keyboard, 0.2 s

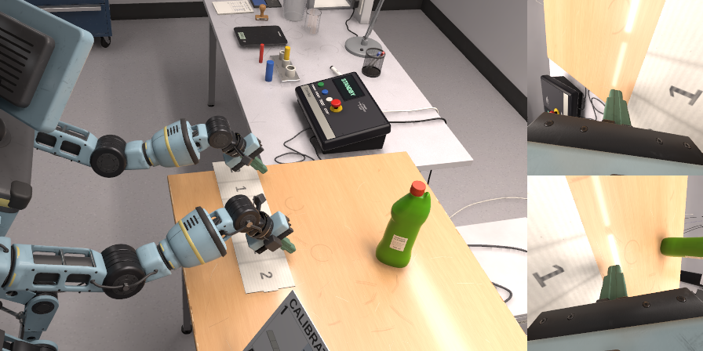R 163 1117 944, 65 75 16, 73 -67 17, 0. L 89 1116 1249, 65 74 15, -72 67 -18, 0. Base. Camera 1154, 6 67 74, 100 -8 0

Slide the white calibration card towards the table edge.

R> d1 f12 s2 L> d3 f12 s4
